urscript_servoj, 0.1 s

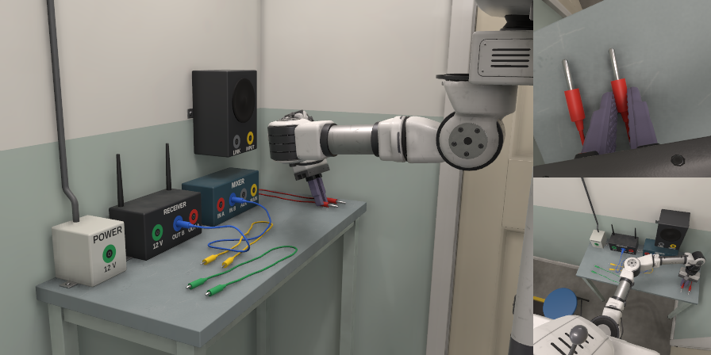R joints -2 84 89 75 -104 -99 114, 653 -346 16, -37 6 -93, 15 99 0, 12. Torso joints 636. Base. Camera 130 992 398, 45 -87 -22, -89 -46 0
servoj([-0.0316, 1.4698, 1.5543, 1.3163, -1.8155, -1.7244, 1.9851])
rq_move(227)
set_torso([0.636])
set_base([0.000, 0.000, 0.0000])

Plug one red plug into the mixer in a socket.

servoj([-0.0415, 1.4737, 1.5466, 1.3386, -1.8222, -1.7244, 1.9540])
rq_move(254)
set_base([0.000, 0.000, -0.0001])
